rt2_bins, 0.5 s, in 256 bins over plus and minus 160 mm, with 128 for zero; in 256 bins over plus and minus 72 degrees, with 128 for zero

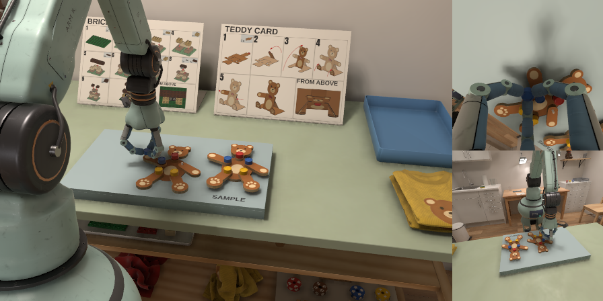R 452 -39 64, 0 1 -100, 29 -96 -1, 15, tips 0 -16 132, 14 8 131, -13 8 131. Base. Camera -500 -330 657, 86 8 -51, 10 -99 1

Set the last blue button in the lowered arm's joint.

0 121 59 127 128 127 154 254 128 128 128 128 128 128 128 128 128 128 128 128
